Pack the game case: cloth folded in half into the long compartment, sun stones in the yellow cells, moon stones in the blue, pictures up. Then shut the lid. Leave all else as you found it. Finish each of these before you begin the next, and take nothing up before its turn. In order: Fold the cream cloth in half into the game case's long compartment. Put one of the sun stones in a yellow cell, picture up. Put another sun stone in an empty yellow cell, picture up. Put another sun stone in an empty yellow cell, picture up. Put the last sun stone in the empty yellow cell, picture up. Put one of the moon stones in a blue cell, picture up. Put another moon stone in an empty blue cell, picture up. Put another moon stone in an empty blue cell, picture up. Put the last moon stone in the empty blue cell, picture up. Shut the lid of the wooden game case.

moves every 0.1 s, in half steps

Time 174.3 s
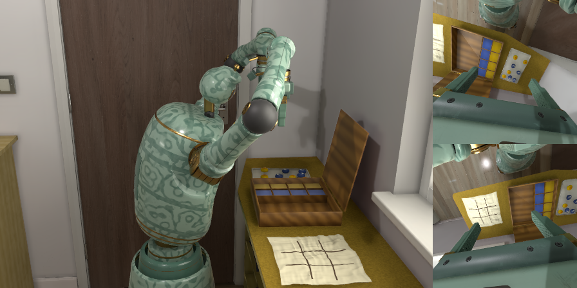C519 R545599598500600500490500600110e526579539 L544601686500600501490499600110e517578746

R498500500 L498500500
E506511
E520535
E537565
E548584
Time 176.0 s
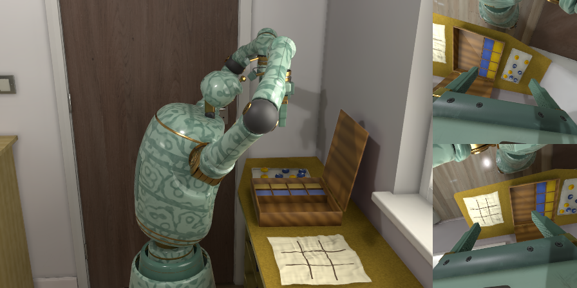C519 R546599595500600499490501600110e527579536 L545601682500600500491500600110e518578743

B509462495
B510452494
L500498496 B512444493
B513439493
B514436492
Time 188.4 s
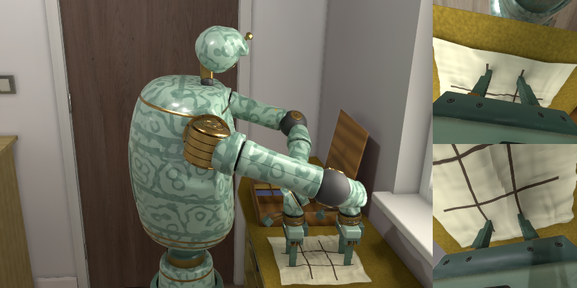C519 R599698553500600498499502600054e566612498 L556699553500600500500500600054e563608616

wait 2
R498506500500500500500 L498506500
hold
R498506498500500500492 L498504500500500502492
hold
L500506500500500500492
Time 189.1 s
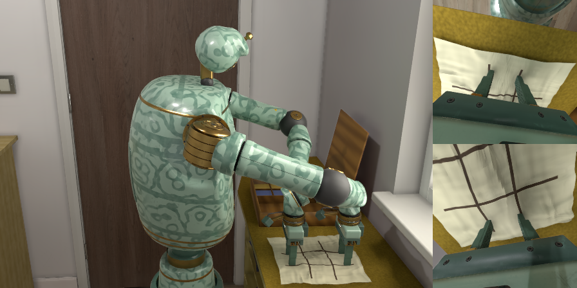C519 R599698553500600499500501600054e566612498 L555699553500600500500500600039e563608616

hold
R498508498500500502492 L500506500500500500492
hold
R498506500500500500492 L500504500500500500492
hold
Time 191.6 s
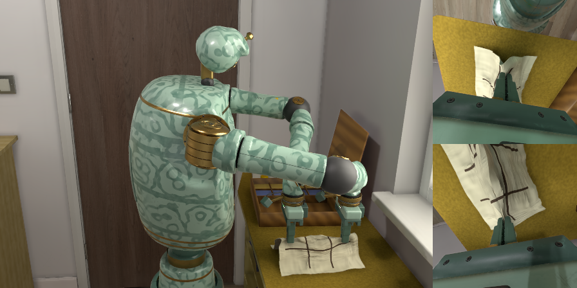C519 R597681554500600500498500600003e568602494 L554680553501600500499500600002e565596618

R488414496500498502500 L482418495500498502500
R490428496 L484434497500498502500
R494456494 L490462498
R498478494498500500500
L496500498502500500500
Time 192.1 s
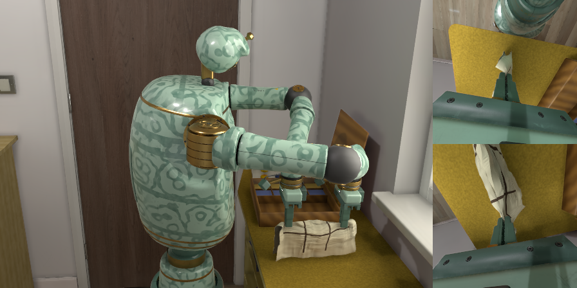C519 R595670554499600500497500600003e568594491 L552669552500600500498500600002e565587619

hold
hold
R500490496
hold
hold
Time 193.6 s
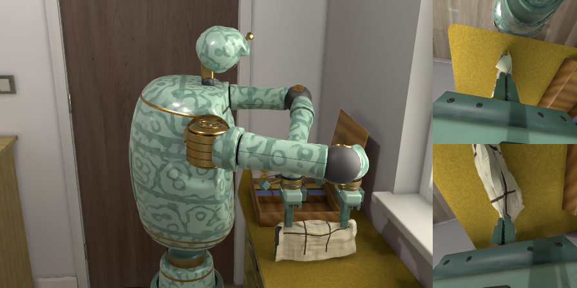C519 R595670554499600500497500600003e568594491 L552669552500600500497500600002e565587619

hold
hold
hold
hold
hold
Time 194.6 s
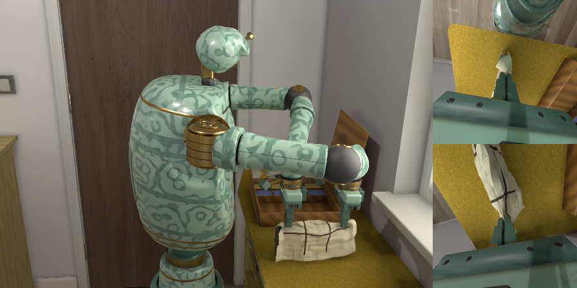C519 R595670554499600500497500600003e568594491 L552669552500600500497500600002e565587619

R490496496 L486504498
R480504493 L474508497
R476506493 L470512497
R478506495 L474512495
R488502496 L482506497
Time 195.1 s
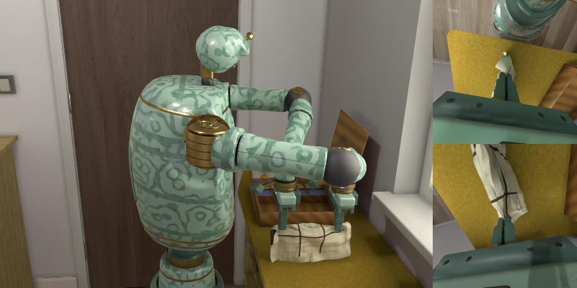C519 R590673553499600500497500600003e567595489 L547671552500600500497500600002e565588617

L490502498
R498494498
hold
hold
B499500500
B493500500
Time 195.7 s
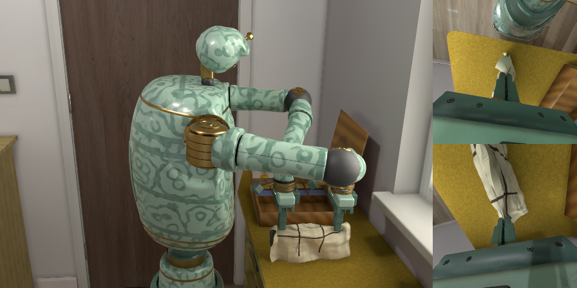C519 R590673553499600500497500600003e567596489 L547671552500600500497500600002e565588617

B483499500
B472498500
B463498501
B454498501
B446497500
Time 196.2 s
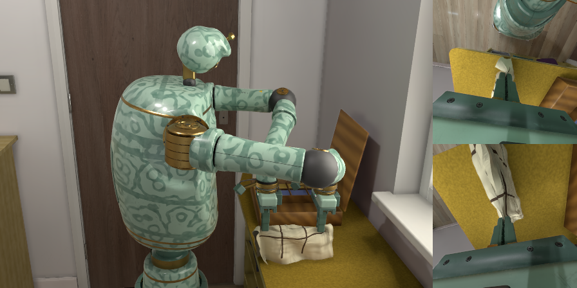C519 R575673552499600500497500600003e552595488 L531672551501600501497499600002e549588615

B440497500
R494490498 B435497501
B433497501
B432496501
B432496501
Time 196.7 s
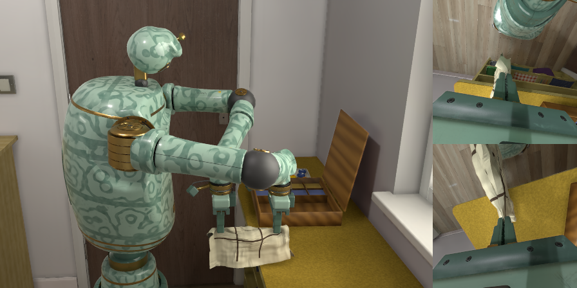C519 R540672549499600500497500600003e517595485 L497671548501600500497500600002e514588613

B434497501
B439497501
B445497501
B452497500
B460498500
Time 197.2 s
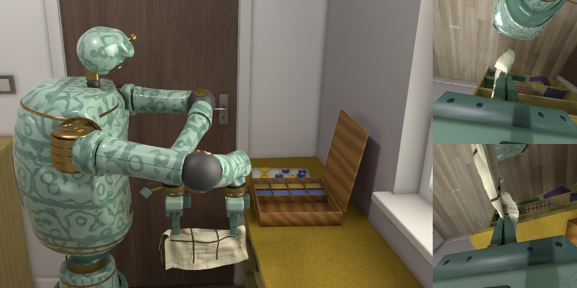C519 R508672546499600500496500600003e486595482 L465671545501600500497500600002e483588610

B470499500
B480499501
B491500500
hold
hold
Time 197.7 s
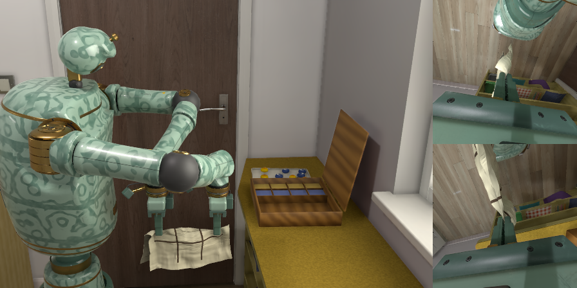C519 R499672546499600500496500600003e477595481 L455671544500600500497500600002e474589609

hold
hold
R498496500500500500500
L500500500
R506482500 L506484500
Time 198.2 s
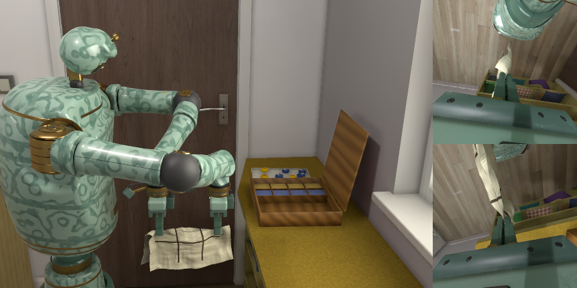C519 R499671546499600500496500600003e477595481 L456671544500600500497500600002e474589609

R516458501 L514462503
R522442501 L520448503
R522442503 L522446503
R518456503 L516460501
L506482500
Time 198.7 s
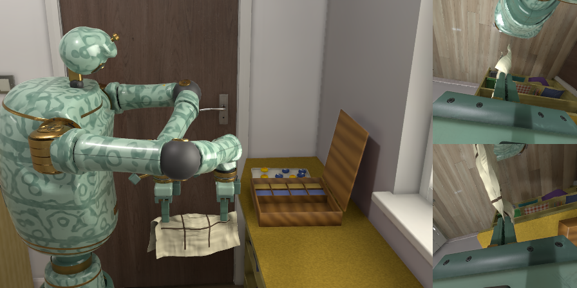C519 R504659546499600500497500600003e477587482 L460660544500600500497500600002e474581612

L500496500
hold
hold
hold
hold
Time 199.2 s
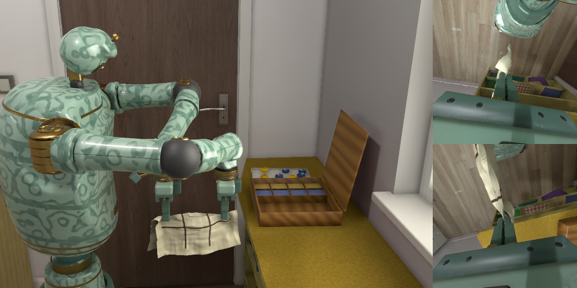C519 R504659546499600500497500600003e477587482 L461660544500600500497500600002e474581612

R500498500
hold
B502501500
B504502500
B506503500
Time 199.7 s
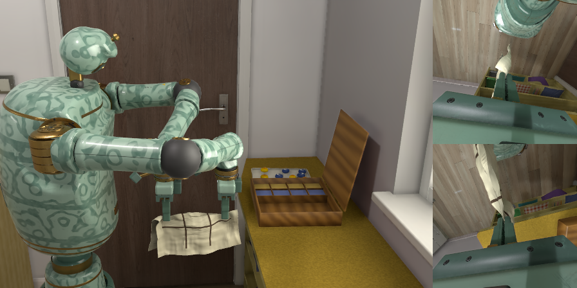C519 R505659547499600500497500600003e478587483 L461660545500600500497500600002e474581613

B507504500
B509505500
B510505500
B512506499
B513507499
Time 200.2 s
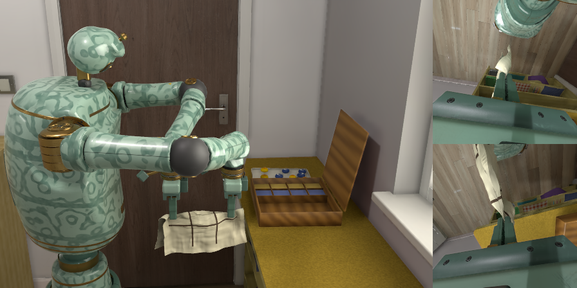C519 R510659549499600500497500600003e483587485 L466660548500600500497500600002e479581615

B515508500
B516508500
B518509500
B519510499
B520511499
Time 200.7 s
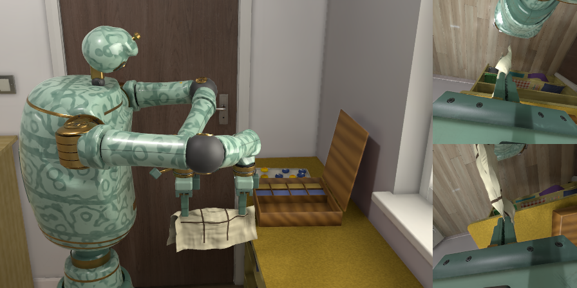C519 R518659554499600500497500600003e492587490 L475660552500600500497500600002e488581620

B521511500
B522512500
B523512500
B524512499
B525513499
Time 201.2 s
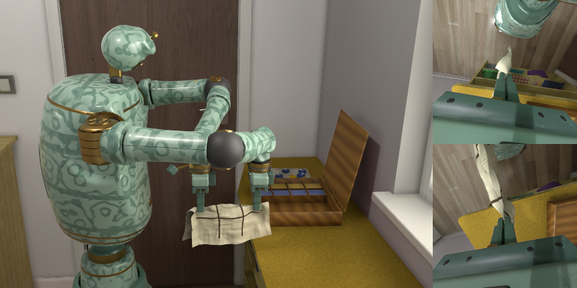C519 R530659561499600500497500600003e503587497 L487660559500600500497500600002e500581627

B525514499
B525514500
B526513500
B527514499
B527514499
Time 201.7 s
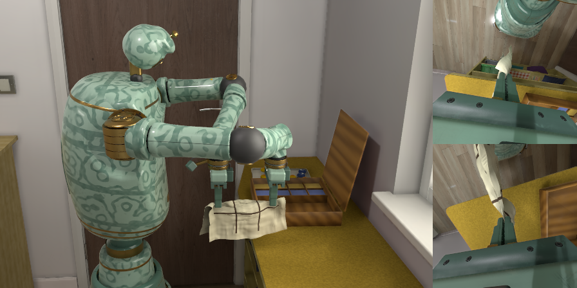C519 R544659568499600500497500600003e517587504 L500660567500600500498500600002e514581634

B527514500
B527514500
B527515499
B527514499
B527514500
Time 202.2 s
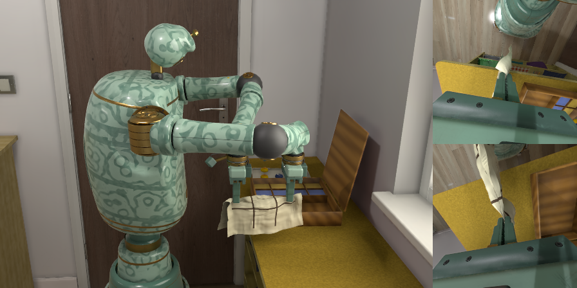C519 R558659576499600500497500600003e531587512 L514660575500600500498500600002e528581642

B526514500
B526513499
B525513499
B525513499
B524513500
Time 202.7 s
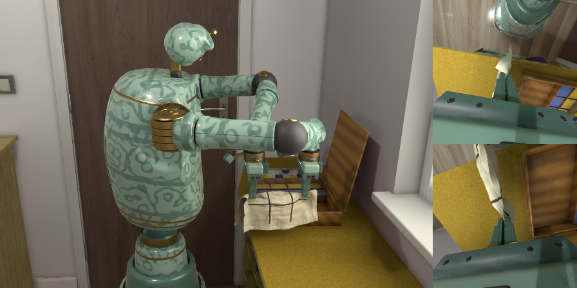C519 R570659583499600500498500600003e544587520 L527660581500600500498500600002e542581650

B523512500
B521511500
B520510499
B520510499
B519510499
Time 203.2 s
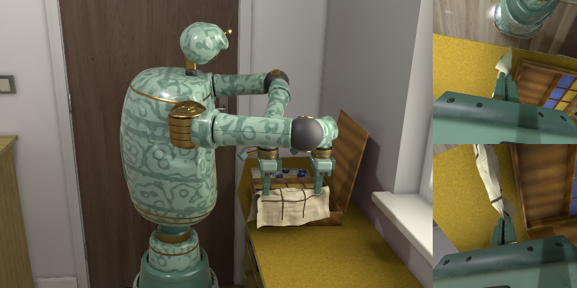C519 R583659590499600500498500600003e555587526 L539660588500600500498500600002e553581656

B517509500
B515508500
B514508500
B513507500
B511506500
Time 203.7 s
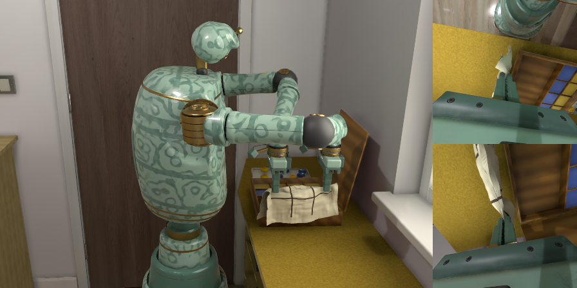C519 R591659594499600500498500600003e563587531 L547660593500600500498500600002e561581661

B510505500
B508504499
B507503499
B505503500
hold
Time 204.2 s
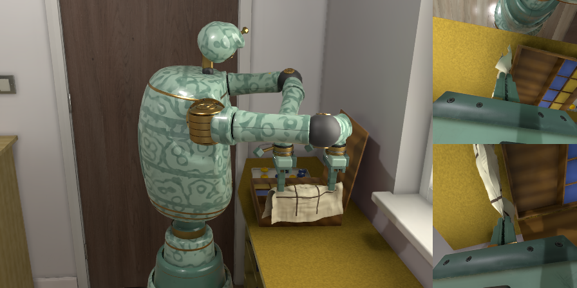C519 R595659596499600500498500600003e567587533 L551660595500600500498500600002e565581663

B501501500
hold
hold
hold
hold
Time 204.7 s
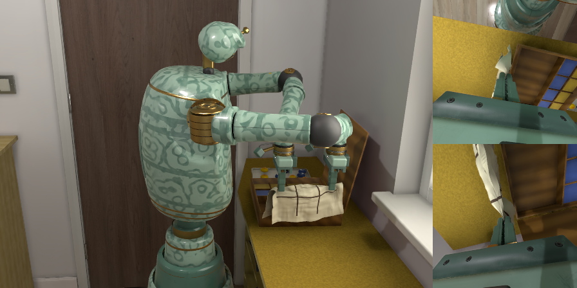C519 R595659597499600500498500600003e567587533 L552660595500600500498500600002e565581663

R498496500500500500500
hold
hold
hold
hold
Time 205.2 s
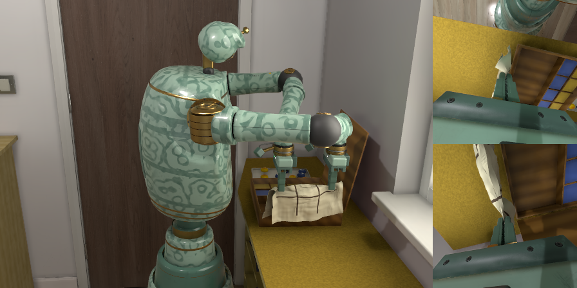C519 R595658597498600500498500600003e567587533 L552660595500600500498500600002e565581663

hold
hold
hold
hold
R497516524 L495516524
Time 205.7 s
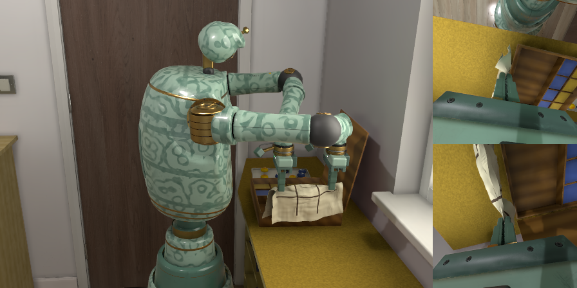C519 R595658597498600500498500600003e567587533 L552660595500600500498500600002e565581663

R495534550 L493532550
R492544570500498498500 L490542568498498500500
R492544578 L490544576
R494544580 L490544580
R496544578 L492544578
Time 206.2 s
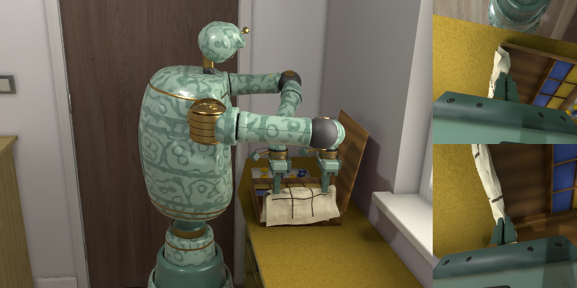C519 R594668612499600499497500600003e570595550 L550669610501600499497501600002e567585677

R496552572 L494554572
R496564560 L494564562502500502500
R497572548 L495572550
R497574540 L497574540
R497564540 L497566540
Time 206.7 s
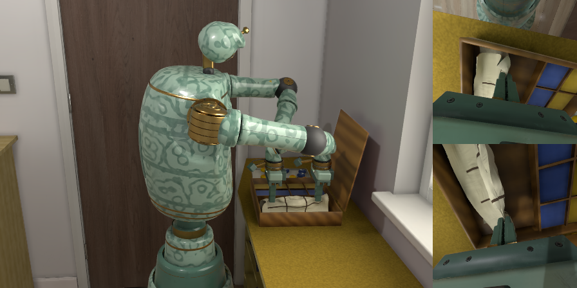C519 R593687629499600500497500600003e567607568 L549688628500600500498500600002e565595688

R497550544 L497552544
R499532548 L497532548
R499518544500500498515 L497516544500500500516
R497508526 L497506526
hold
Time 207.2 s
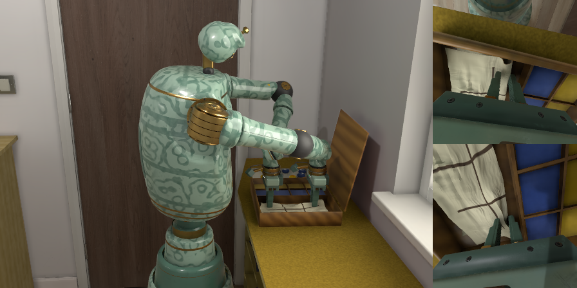C519 R593695640500600500497500600018e561614581 L549696639500600500497500600018e563598696

R500498500
R500498500
hold
hold
hold
hold
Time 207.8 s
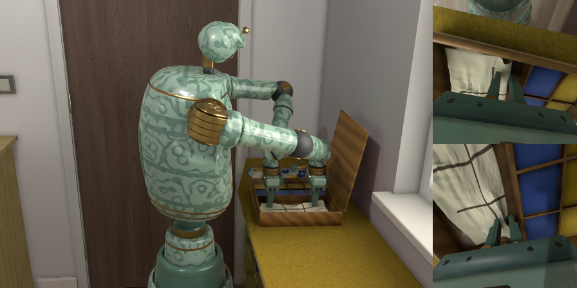C519 R593695640500600500497500600018e561614581 L549696639500600500497500600018e563598696

R500478500 L500478500
R500456500 L500456500
R500444498 L500444500
R498444496 L498446502
R496448486e517472468 L504450510
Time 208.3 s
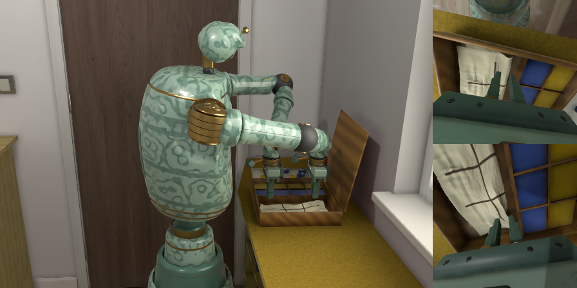C519 R593685640500600500497500600018e564607578 L549686639500600500497500600018e563591698

R491454470 L509458522
R482464439 L521474543
R474474413500500500505 L528492561500500500508
R469482399 L532498569e464492573
R469484395500500500507 L532500571500500498509e456508579
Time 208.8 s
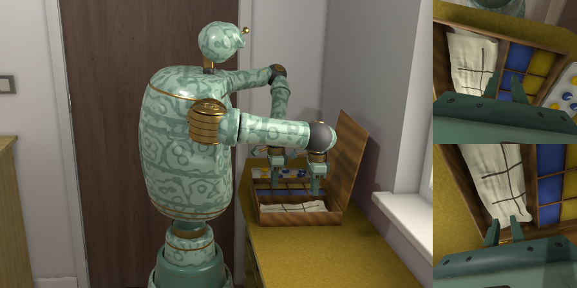C519 R587676623501600500497500600023e569600556 L555680651500600500497500600026e557584712

R469484395 L532500573e450516579
R467484395498500502506 L532500573502500500509e448518573
R467484395 L534500573e448514565
R469484395498500502506 L534500573e448512557
R469486395 L532500573
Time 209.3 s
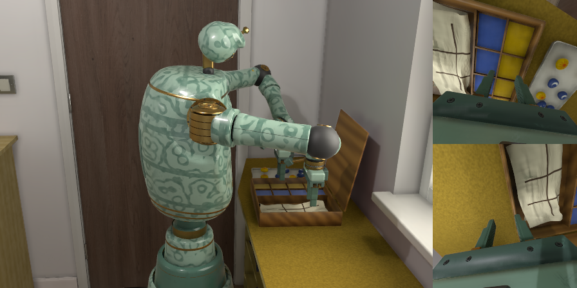C519 R579672595501600500497500600042e566594528 L564680671500600500498500600044e543588731

R469484395500500500504 L532500573e457502539
R469484393 L534500573e459504533
R469486393498500502500 L534500571e465500527
R469484395 L532504571502498498500e473496519
R469486395 L530512569
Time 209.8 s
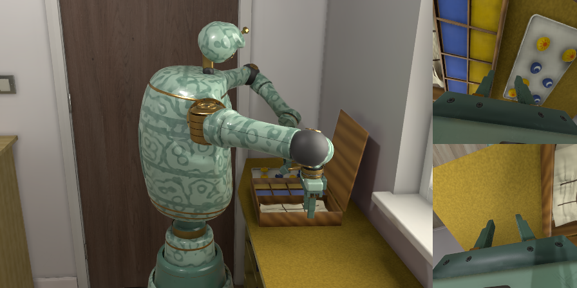C519 R570667568500600501497499600046e551589502 L573680690500600500497500600044e533588739

R471484401498500500500 L530522565
R472486409 L528534563
R476490419 L524542557
R480492433 L521540547
R489494460 L511526526
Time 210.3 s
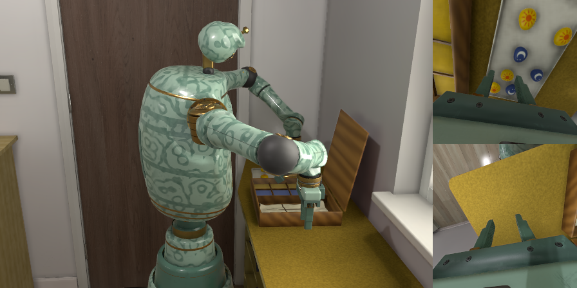C519 R564664546500600501497499600046e530587485 L581689706500600500497500600044e531592740

hold
hold
L500498500
R502502506498500500495
R513506534498500496500
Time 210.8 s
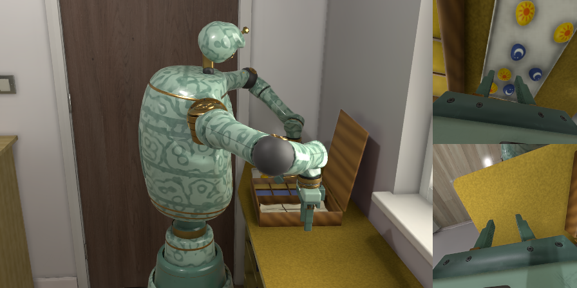C519 R563664544500600500497500600041e530586485 L581690707500600500497500600044e532593740

R528510567500500494493
R540514591502500492500
R543516599502500490494
R543516603500500490500
R543516603500500490493
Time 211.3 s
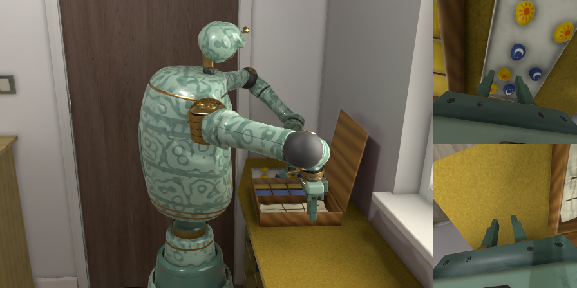C519 R573668567507600499497501600028e551589502 L581690707501600500497500600044e532593740

R543516603502500490500
R543516603502500490493
R543516601502500490500
R543516601502500490495
R543514601502500490500
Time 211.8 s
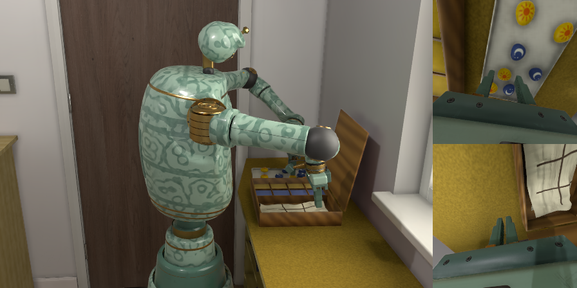C519 R586672594516599500497501600007e565594527 L581690707501600500497500600044e532593740

R543516599500500490493
R545522597500500488500
R544530591500500488500
R536542569
R529554545
